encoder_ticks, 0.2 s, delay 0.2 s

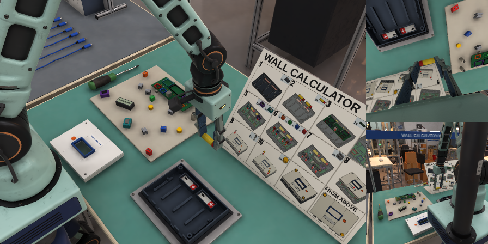R joints 17 25 1 122 3 27 -18, 451 -113 107, 12 0 -99, 1 100 0, 49. Torso joints 425. Base. Camera 14 -519 790, 44 52 -73, 76 -65 0
2239,2337,2057,3431,2083,2351,1843,49,425,0,0,2048

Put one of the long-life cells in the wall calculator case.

2405,2303,2074,3503,2102,2323,1675,39,425,0,0,2048
